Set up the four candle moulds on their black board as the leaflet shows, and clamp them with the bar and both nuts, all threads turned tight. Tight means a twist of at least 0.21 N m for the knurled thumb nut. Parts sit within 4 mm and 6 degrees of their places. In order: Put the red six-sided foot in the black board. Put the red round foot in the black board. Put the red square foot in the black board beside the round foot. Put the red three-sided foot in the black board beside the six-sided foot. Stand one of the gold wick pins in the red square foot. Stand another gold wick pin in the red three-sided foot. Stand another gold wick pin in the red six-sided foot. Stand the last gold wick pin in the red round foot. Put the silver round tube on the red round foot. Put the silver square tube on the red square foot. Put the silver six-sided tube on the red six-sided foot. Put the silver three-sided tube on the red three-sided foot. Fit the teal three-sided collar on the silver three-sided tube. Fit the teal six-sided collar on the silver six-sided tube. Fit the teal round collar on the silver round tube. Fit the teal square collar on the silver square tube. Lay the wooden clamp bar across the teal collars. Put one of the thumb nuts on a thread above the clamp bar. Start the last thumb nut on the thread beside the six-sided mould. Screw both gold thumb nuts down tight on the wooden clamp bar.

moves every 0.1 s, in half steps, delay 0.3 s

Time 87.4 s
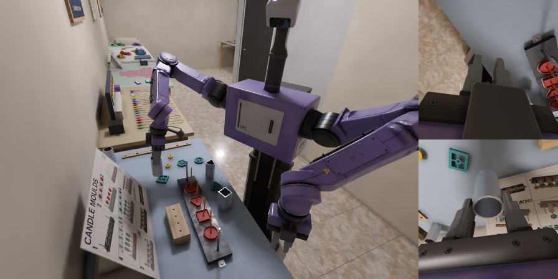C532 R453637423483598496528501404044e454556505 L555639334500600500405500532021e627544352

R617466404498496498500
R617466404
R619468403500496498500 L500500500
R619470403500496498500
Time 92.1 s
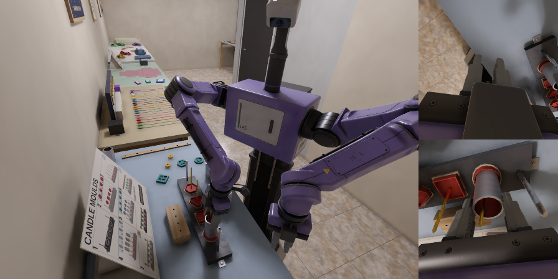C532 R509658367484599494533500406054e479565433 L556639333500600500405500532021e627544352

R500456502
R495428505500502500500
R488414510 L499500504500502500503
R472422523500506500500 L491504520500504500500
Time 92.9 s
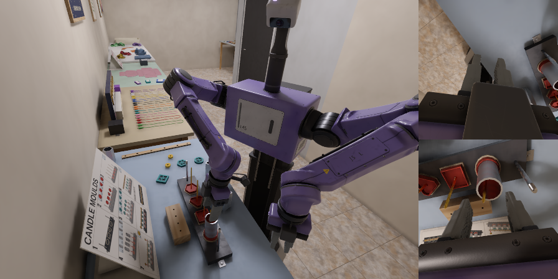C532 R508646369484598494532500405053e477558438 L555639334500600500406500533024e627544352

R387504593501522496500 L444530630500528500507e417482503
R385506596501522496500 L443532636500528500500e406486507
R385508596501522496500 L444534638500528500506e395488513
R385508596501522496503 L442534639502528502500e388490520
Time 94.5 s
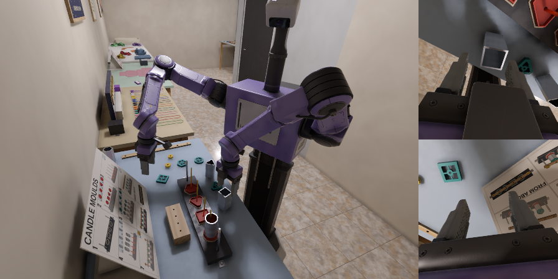C532 R439646425492600500487499401062e452561504 L525657405500600500433500574063e571542368

R381518597500522498500
R381520597500522498500
R381520597500524498503
R381520595500524498500
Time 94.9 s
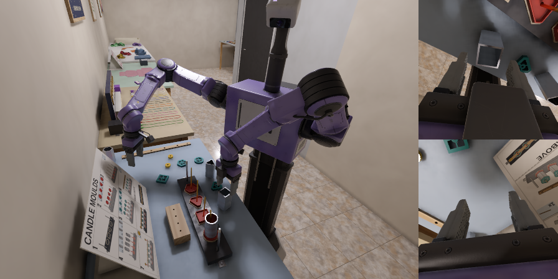C532 R423648438494600501477500403062e453566512 L525657405500600500433500575064e571542368

R381522595500522498500
R381522595500522498500
R381520595500522498500
R383520594500522498500
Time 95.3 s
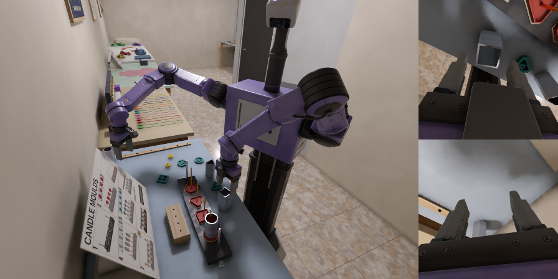C532 R405651453497600501465499406065e454571518 L525657405500600500433500575064e571542368

R388518589500522498500
R406516574500518498500
R427512556500514500500
R453506533
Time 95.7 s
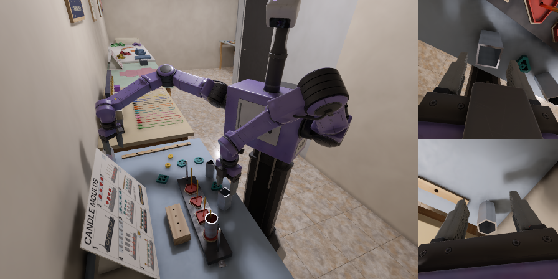C532 R387654467499600500455500411065e452573515 L525657405499600500433500575064e571542368

hold
hold
hold
hold
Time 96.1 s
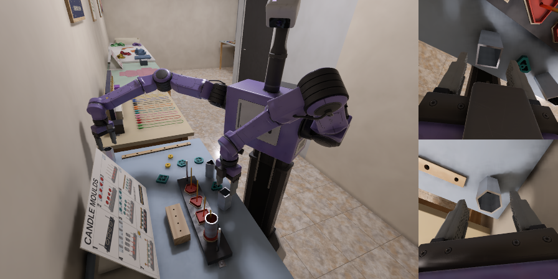C532 R375657478500600500447500415065e449577508 L525657405500600500433500575064e571542368

hold
L498520500
L498540498502500498500
L498552498
L498548498
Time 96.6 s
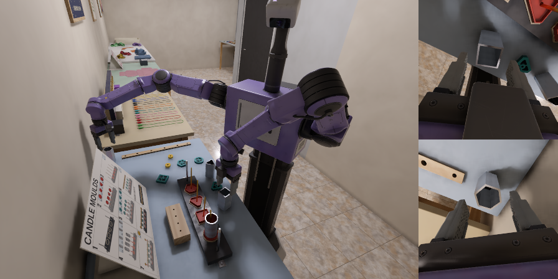C532 R373657478500600500447500415065e449577507 L525657405500600500433500575064e571542368

L500534500500500500500
hold
hold
hold
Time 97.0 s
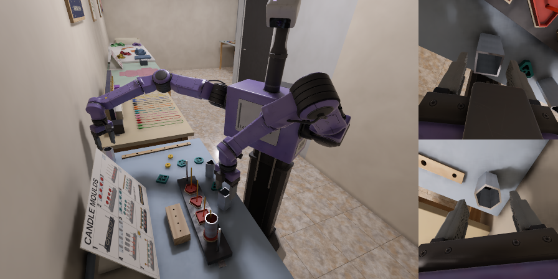C532 R373657478500600500447500415065e449577507 L525664405501600501433500575064e565546369

hold
R500500500 L500500500500500500473
hold
hold
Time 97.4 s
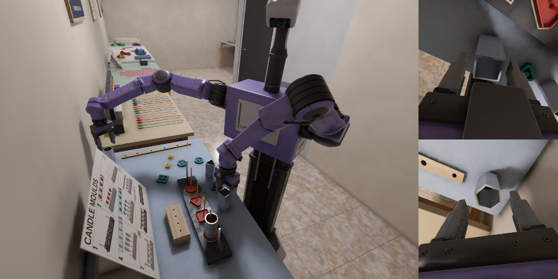C532 R373657478500600500447500415065e449577507 L525666405501600500433500574064e565546370

L500500500500500500494
hold
hold
L500480500
L498458498e526482487
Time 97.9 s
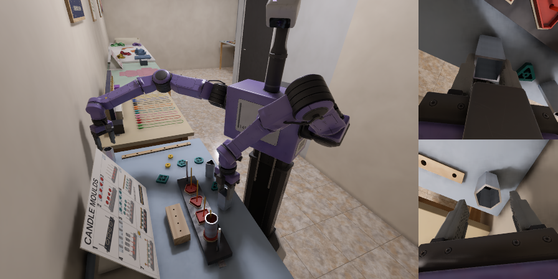C532 R373657478500600500447500415065e449577507 L525666405501600500433500574041e565546370

L490424490500504500500e549472477
L480398479500510500500e562472471
L468382469500516500500e567474468
L456376461500522500500e563480468
L451374456500524500500e554486472
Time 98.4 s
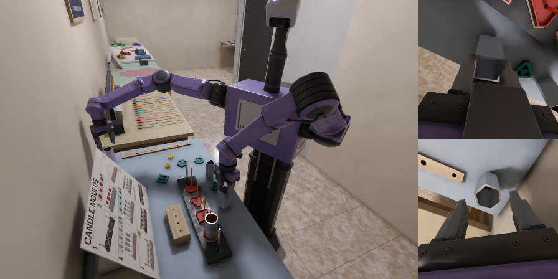C532 R373657479500600500447500415065e449577507 L524661405500600500433500575041e568544369

L447378453500526500500e543492478
L442390447500528500500e527500483
L437406442500530500500e510508486
L437434442500530500500e494518487
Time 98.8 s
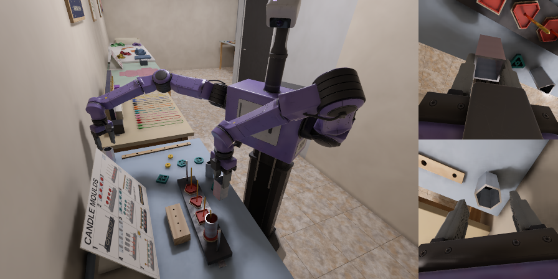C532 R373657478500600500447500415065e449577507 L518642400500600500441500581041e578540364

L441464445500528500500e483524487
L456504459498522500500e477530488
L471538475
L486576488
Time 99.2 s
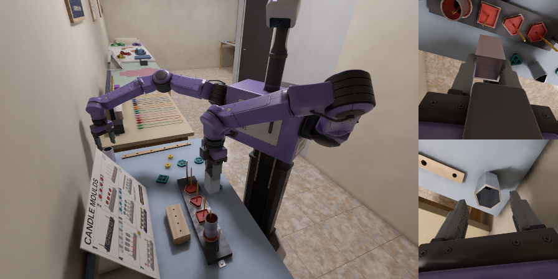C532 R373657478500600500447500415065e449577507 L509627391500600500454500589041e581541361

L493604495
L498624500500502502500e461552487
L500628500e461558485
L500610502e465554488
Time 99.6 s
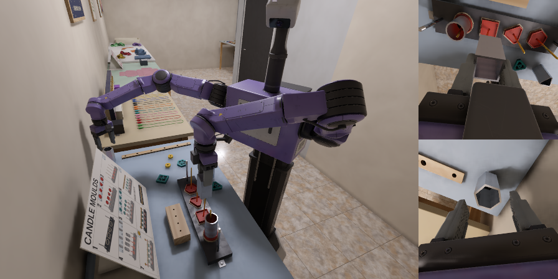C532 R373657478500600500447500415065e449577507 L503630386501600500463500593041e577546359

L502584502
L502550502
hold
hold
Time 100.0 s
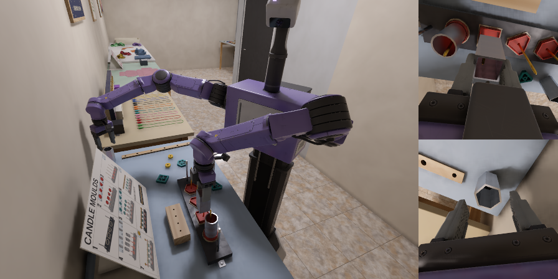C532 R373657478500600500447500415065e449577507 L502649386500600500464500593041e571554358

hold
hold
L500500500
hold
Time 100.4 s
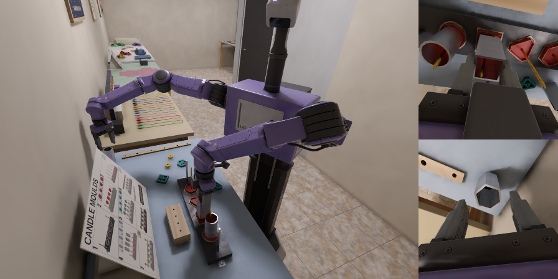C532 R373657478500600500447500415065e449577507 L503655386500600500464500593041e569557357

L500504500500500498500
L500506500
L502510500
L500512500
L502514500
L500516500
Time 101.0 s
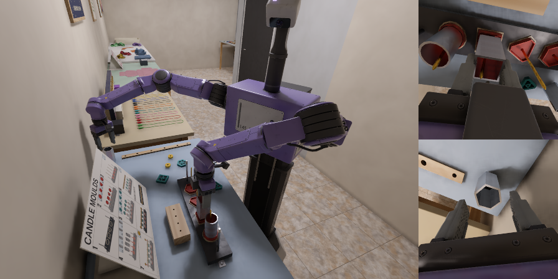C532 R373657478500600500447500415065e449577507 L503656386500600500464500593041e568557357

L500514500
hold
hold
hold
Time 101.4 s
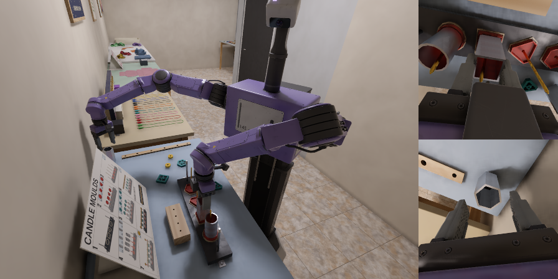C532 R373657478500600500447500415065e449577507 L503658386501600500464500593041e567558358

R498510502 L500500500500500500510
R498522502
R498536502
R500544500
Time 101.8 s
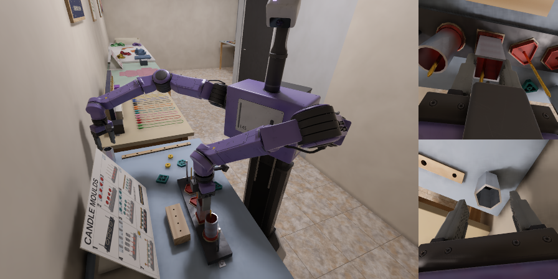C532 R373657478500600500447500415065e449577507 L503659386501600500464501593041e567559358

R500542500
R500534500
R500520500
R500510500
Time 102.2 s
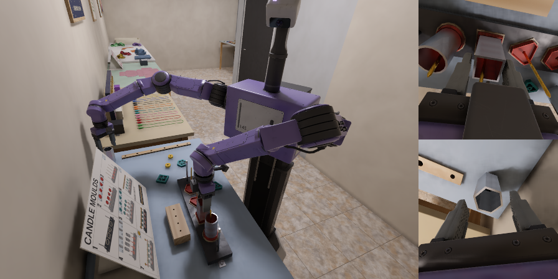C532 R373661479500600500447500415065e448579506 L503659386501600500464501593051e567559358

hold
hold
hold
R500500500500500500473
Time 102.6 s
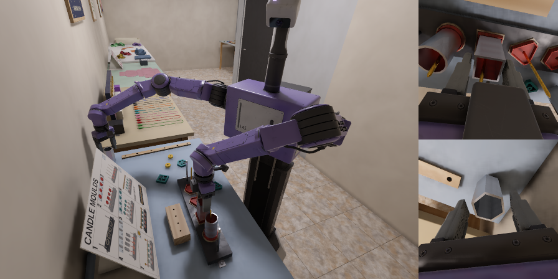C532 R373666479500600500447500415065e448581505 L503659386501600500464501593051e567559358

hold
hold
hold
hold
R502500500500500500493
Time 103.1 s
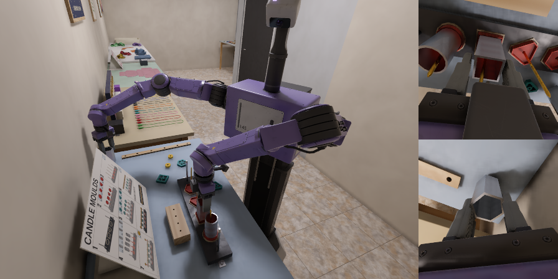C532 R373666479500600500447500415043e448581504 L503659386501600500464501593051e567559358

R502500500500500500504
hold
hold
R500500500
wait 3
R500480500 L502480500
R504458497 L502458500
R514434485 L502428500e526468499
R529420470 L508410497e536460498
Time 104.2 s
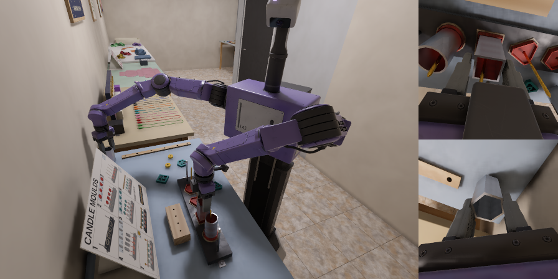C532 R373666479500600500447500415043e448581504 L503659386501600500464501593051e567559358

R550416448500502500500 L518414489500496500500e545460492
R566418427 L534430476500492500500
R578420415500504498500 L559456457500486500500
R585422408 L584476438500484500500
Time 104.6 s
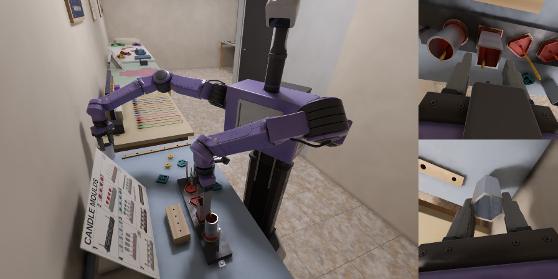C532 R375656476500600500447500415043e449577508 L503648386501600500464500593051e570554358

R587420405500504498500 L603488427502480500500e609480462
R589420405 L613492419502478500500e621488460
R589420407500504500500 L617494416500476500500e628496465
R587420407 L619496416500476500500e633500472
